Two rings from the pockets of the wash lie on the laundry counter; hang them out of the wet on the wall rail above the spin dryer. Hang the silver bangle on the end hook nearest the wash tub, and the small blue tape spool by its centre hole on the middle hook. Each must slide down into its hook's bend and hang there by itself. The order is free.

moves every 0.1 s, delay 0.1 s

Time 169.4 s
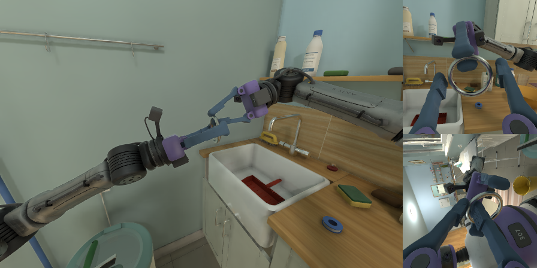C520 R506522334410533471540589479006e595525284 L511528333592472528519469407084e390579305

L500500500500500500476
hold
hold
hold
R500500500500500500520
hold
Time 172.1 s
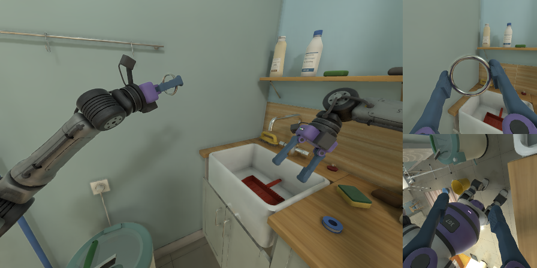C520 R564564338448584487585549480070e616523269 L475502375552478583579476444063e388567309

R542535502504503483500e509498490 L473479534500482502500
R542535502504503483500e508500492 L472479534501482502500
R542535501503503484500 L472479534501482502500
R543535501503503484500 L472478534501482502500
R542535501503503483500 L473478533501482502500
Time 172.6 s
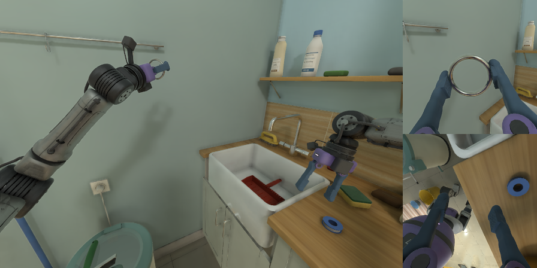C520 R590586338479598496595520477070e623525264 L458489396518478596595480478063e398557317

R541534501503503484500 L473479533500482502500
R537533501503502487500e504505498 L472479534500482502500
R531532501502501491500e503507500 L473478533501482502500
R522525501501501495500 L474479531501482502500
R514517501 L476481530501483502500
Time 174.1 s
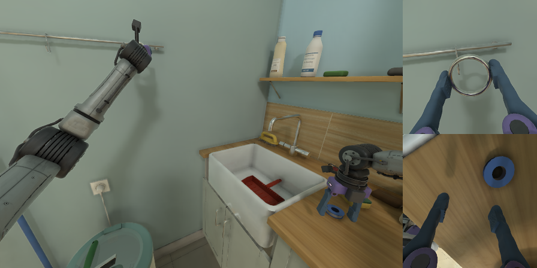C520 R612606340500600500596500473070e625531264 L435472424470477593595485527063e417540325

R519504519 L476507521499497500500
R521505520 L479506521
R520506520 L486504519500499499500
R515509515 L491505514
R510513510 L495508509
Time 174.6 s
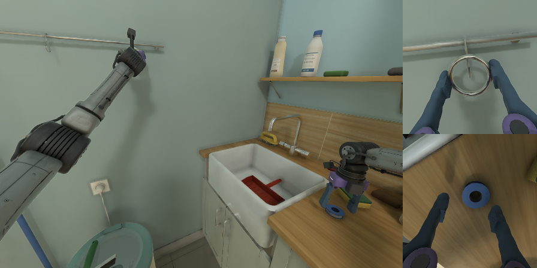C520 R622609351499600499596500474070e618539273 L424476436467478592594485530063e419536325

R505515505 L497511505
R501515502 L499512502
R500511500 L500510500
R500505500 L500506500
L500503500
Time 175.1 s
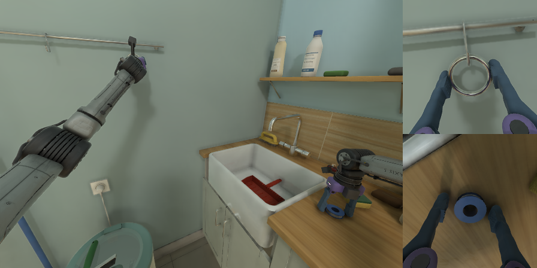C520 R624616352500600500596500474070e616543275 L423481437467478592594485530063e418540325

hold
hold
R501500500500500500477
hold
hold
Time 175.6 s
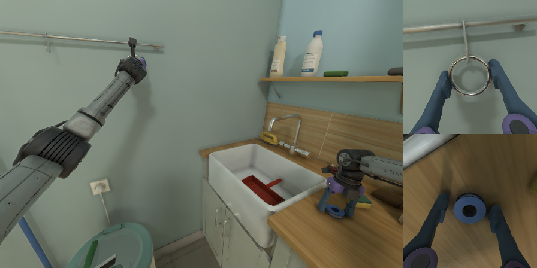C520 R624616352500600500596500474070e616543275 L423482437467478592594485530063e418540325

hold
hold
hold
hold
R500500500500500500496
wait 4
L500500500499500500525
hold
hold
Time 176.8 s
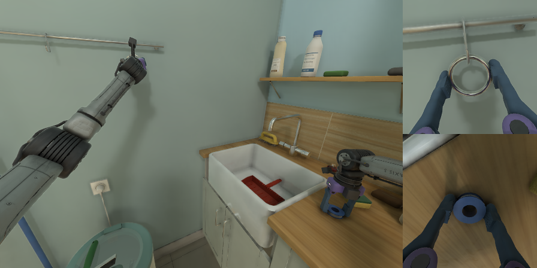C520 R624616352500600500596500474051e616543275 L423482437467479592594485530063e418540325

hold
hold
hold
R500498500 L500500497
R499493500 L502501493
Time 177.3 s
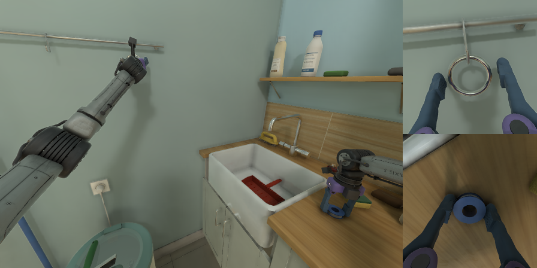C520 R624616352500600500596500474051e616543275 L423482437467479592594485530088e418540325

R495486499500500501500 L505502485
R489479498499499504500 L509503476
R480473496499499508500 L513505471500503500486
R470470495498499513500 L518508468500506499500
R463470494498499515500e502489497 L523512467500510499500
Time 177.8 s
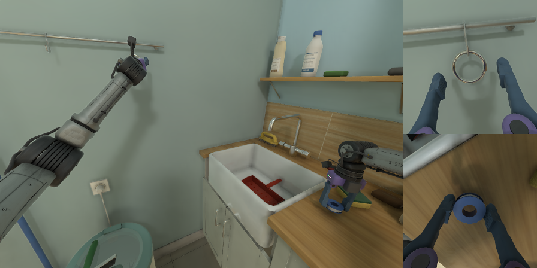C520 R619607352494600499596506474051e617539273 L428483427469479593595485529088e411546324

R460470493498498516500e502489497 L527516467500515498500
R459469493497498517500e501493496 L529517467500518497500
R459469493497499517500e501495498 L531517466500519497500
R459470493497499517500e501497498 L533518466500519498500
R459469493498498517500e501498499 L533518466500519498500
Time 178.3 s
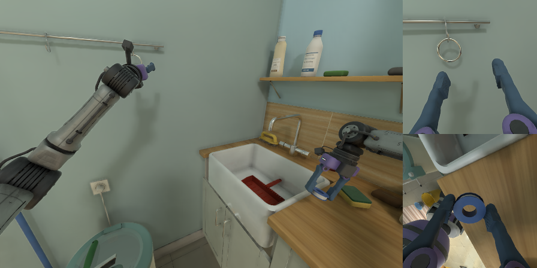C520 R594588348461592494590536476051e619533271 L444492406498479598598481498074e396558316

R459469494498498517500e500499500 L532518466499519497500
R459469494497498517500e499499501 L531518466499519497500e484514488
R460469493497498517500e499501500 L532518465500519498500
R460469493498499517500e501501499 L532518465500519498500
R460469493498499517500e500502501 L532517465500520497500
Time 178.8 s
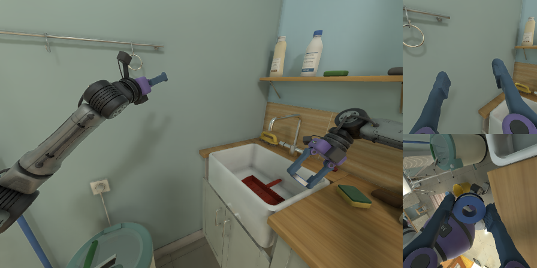C520 R574572344437577489577560477051e618533271 L460501388528479594592477467074e389564310

R460469494498498517500e498504502 L532517465500520497500
R459469494497498517500e496504505 L531518465499519498500
R460469494497499517500e497504504 L531518464500519498500
R461468493498499517500e498506503 L531517464500519498500
R461468493498498517500e496506504 L531517464500519498500
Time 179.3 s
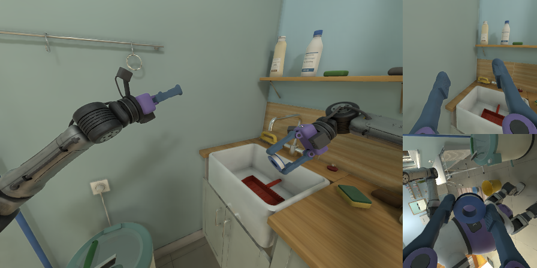C520 R551554340416552484555580475051e617534272 L478511368559477578573473437074e383570304

R460468493498498517500e494506506 L531518464500519498500
R460468494498499517500e494507506 L530518465499519498500
R462469494498499517500e493507507 L530518464499519498500
R462471493498499516500 L531518463500519497500
R464476494498499513500 L529517466500518497500
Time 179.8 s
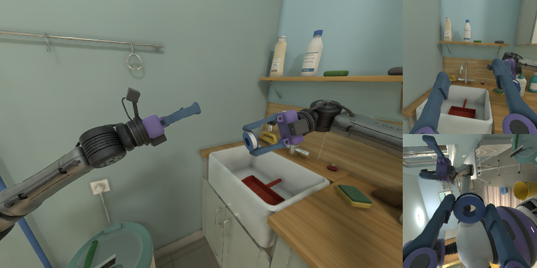C520 R529536337405522479527592473051e614537276 L495521348582475552544470416074e382574301

R467483494498499510500 L527515469500516498500
R472491494499500506500 L522511476500513499500
R476498494 L516506486500508500500
R481501496e494498504 L510503495500504500500
R487501498500500500500e495497503 L506501499
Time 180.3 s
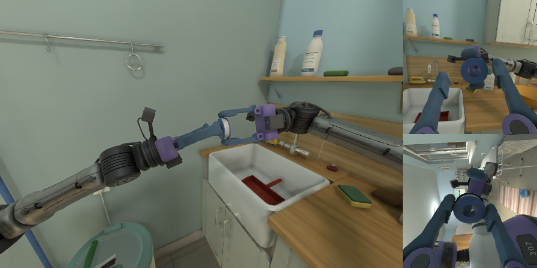C520 R510528333403507478513595471051e608540280 L508528333592472529519468407074e387578304

R493500498e498499501 L503500500
Re499499501
hold
hold
L500500501500500500473
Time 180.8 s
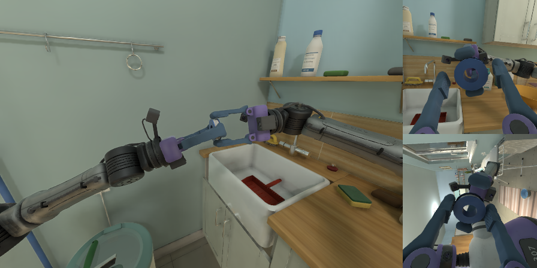C520 R508528332403507478513595471051e607539281 L510528333592472528518468407074e388578304

hold
hold
hold
R500500499
hold
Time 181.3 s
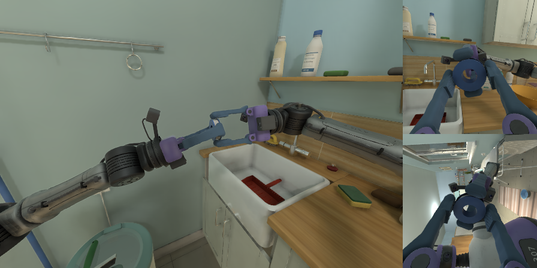C520 R508528333403507478513595471051e607539281 L510528333592471527518469407050e388578304

R500500499500499500519 L499501501500499500496
hold
hold
hold
hold
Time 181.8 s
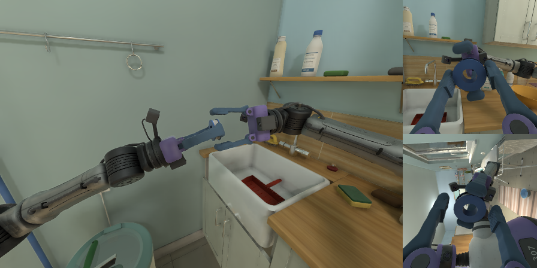C520 R508528332403507478513595471070e607539281 L510528333592471528519469407050e388578304

hold
R501500500
R506500501 L497500500
R512499503 L493499500
R521500502 L484497503500497501500
R528503500 L475493509499493502500
R528506496 L466489517498489503500
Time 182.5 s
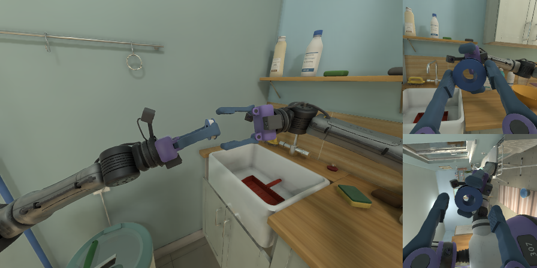C520 R515529333403507478513595471070e611541278 L504527334591473532523469408050e381574300

R524508492e518503487 L460485524497486503500e474481480
R517507491 L457483527497484503500e477479480
R511505494 L456482528497483503500e479476480
R505503497 L455481528497483503500e480473479
L455482527497483504500e482475479
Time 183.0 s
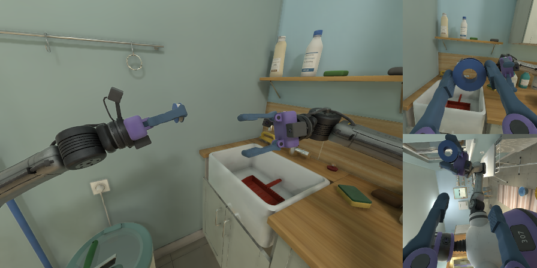C520 R525532330403507478513595471070e617542274 L484520346581480555546466418050e370564291

L454482526497483504500e486479481
L454481525497483504500
L454481524497482504500
L453482524497482504500
L452482523497482504500
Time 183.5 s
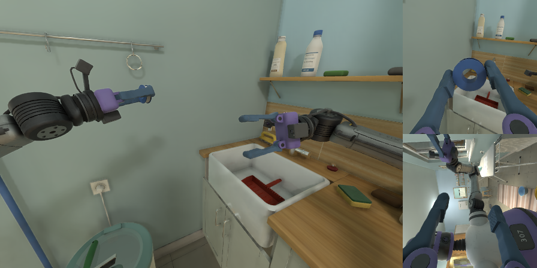C520 R525532330403507478513595471070e618542273 L458509361560489579573467440050e363552281

L452481522497482504500
L453481521497482504500
L453481520497482504500
L452481519497482503500
L451480518497481503500
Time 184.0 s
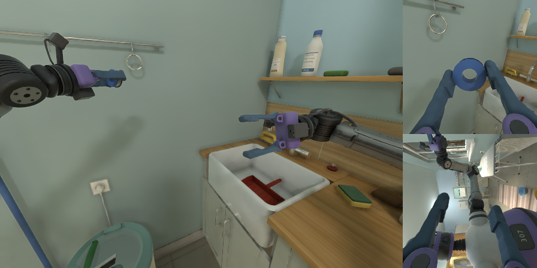C520 R525532330403507478513595471070e618542273 L431499373531498595591470470050e364550283

L452481517497481504500
L453481516497481504500
L453480515497482504500
L452480514497482505500
L452481513497481505500
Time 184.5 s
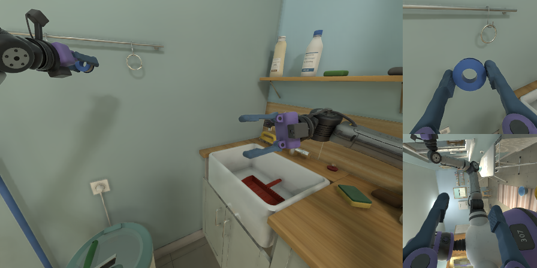C520 R525532330403507478513595471070e618542273 L404488382497506600597476505050e370548293

L453481512497481504500
L455481511497482504500
L458482509498484504500
L469486506499487503500
L480491504499491502500
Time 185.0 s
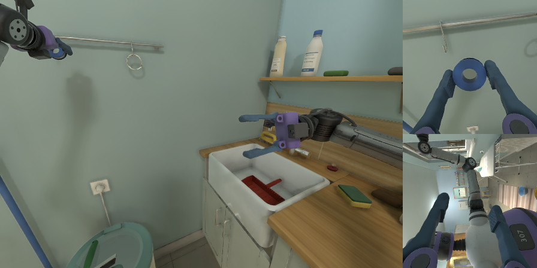C520 R525532330403507478513595471070e618542273 L376477389462511592591485540050e379539303

L491495503500496502500
hold
L500500500
hold
L500500500
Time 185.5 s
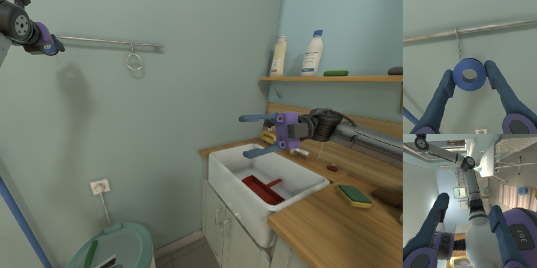C520 R525532330403507478513595471070e618542273 L373475390456510589589487545050e380539303

L495498503498500498500
L490496507495500497500
L486494511493500496500
L482493512492499496500
L483494512493499497500
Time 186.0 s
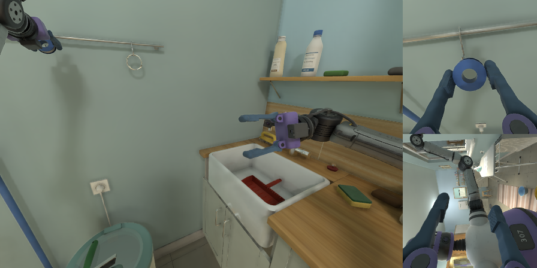C520 R525532330403507478513595471070e618542273 L368473393457520588588487546050e383534306

L486497512494500497500
L490501511
L494504509
L496505508
L496504508
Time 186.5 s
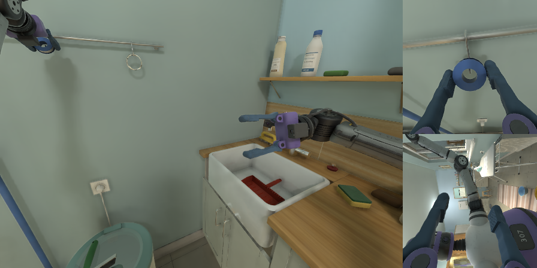C520 R525532330403507478513595471070e618542273 L361474400458528586587487547050e390525309

L497504506
L498503505502500501500
L498502504505500502500
L498502503508500504500
L498503503510500505500
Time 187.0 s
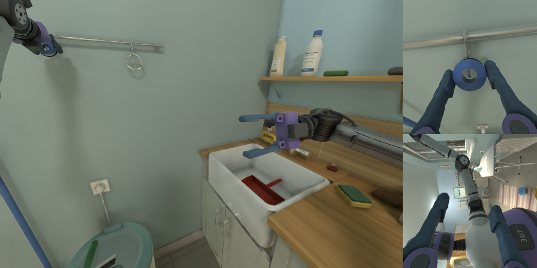C520 R525532330403507478513595471070e618542273 L360475403457520588588487546050e388530308

L498504503511500505500
L498504503512500506500
L499503502513500506500
L499503502514500506500
L499504502513500506500
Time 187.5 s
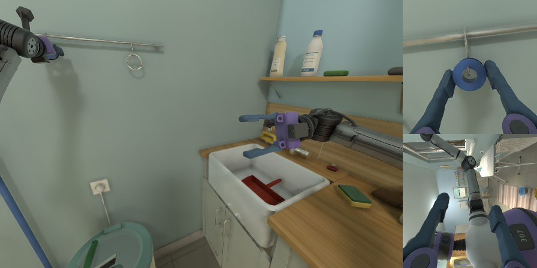C520 R525532330403507478513595471070e618542273 L360477404456497590589486544050e381540305

L499504502510500505500
L499502502507500504500
L500501501
hold
hold
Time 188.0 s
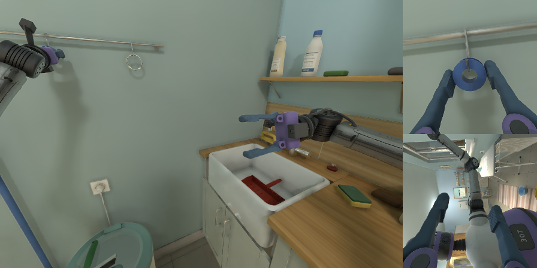C520 R525532330403507478513595471070e618542273 L359478404456482588590486542050e377546301

hold
hold
L500501501500500500525
hold
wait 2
L501499497
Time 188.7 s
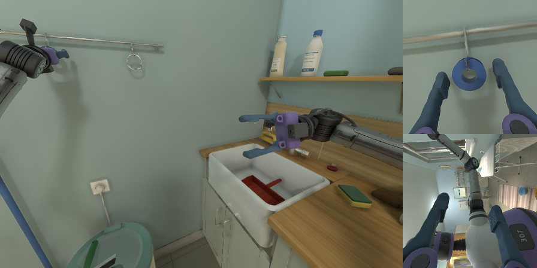C520 R525532330403507478513595471070e618542273 L359479405456482588590486542075e377547301

L504500492
L507502485
L510502478
L513502473
L515503470
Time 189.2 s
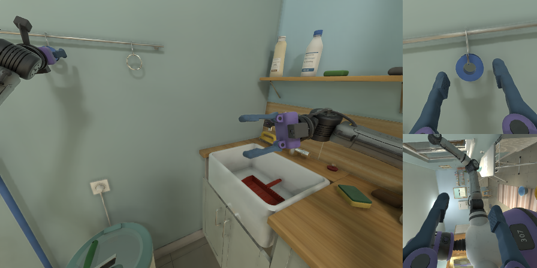C520 R525532330403507478513595471070e618542273 L364479395456481588590486542075e371548295

L515504470
L514503471
L512502476
L508502483
L504501491
